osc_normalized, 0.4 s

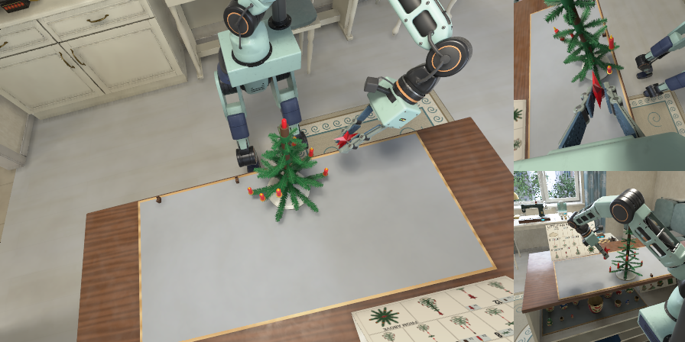R 513 155 212, 0 -58 -81, -100 1 -1, 21. Camera 842 -82 849, -44 -1 -90, 23 97 -13

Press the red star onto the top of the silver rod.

[0.013, -0.173, 0.548, 0.001, 0.008, 0.002, 1.00]
